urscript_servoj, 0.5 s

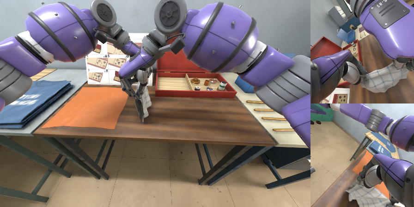R joints 126 18 -70 89 106 -78 -26, 483 82 949, -1 -1 -100, -15 99 -1, 0, tips 15 39 124, 23 45 124, 7 51 125, -10 43 56. L joints 131 32 -76 72 111 -77 -38, 608 79 947, -1 0 -100, -21 98 0, 0, tips 15 -39 124, 24 -52 126, 6 -55 125, -10 -43 56. Torso joints 266. Base. Head 3 41. Camera 211 5 1156, 75 4 -66, 5 -100 0
servoj([2.2050, 0.3141, -1.2171, 1.5531, 1.8570, -1.3593, -0.4562]) # right
rq_move(255) # right
set_thumb([0.015, 0.039, 0.124]) # right
set_index([0.023, 0.045, 0.124]) # right
set_middle([0.007, 0.051, 0.125]) # right
set_ring([-0.010, 0.043, 0.056]) # right
servoj([2.2794, 0.5669, -1.3325, 1.2503, 1.9435, -1.3496, -0.6594]) # left
rq_move(255) # left
set_thumb([0.015, -0.039, 0.124]) # left
set_index([0.024, -0.052, 0.126]) # left
set_middle([0.006, -0.055, 0.125]) # left
set_ring([-0.010, -0.043, 0.056]) # left
set_torso([0.266])
set_base([0.000, 0.000, 0.0000])
set_head([0.0517, 0.7212])

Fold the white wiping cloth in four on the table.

servoj([2.1198, 0.3223, -1.1463, 1.5042, 1.8873, -1.2779, -0.6025]) # right
set_thumb([0.017, 0.058, 0.117]) # right
set_index([0.021, 0.040, 0.121]) # right
set_middle([0.006, 0.042, 0.121]) # right
servoj([2.3445, 0.4846, -1.3786, 1.1167, 1.8493, -1.4580, -0.6689]) # left
set_thumb([0.017, -0.058, 0.117]) # left
set_index([0.021, -0.042, 0.122]) # left
set_middle([0.006, -0.047, 0.121]) # left
set_torso([0.264])
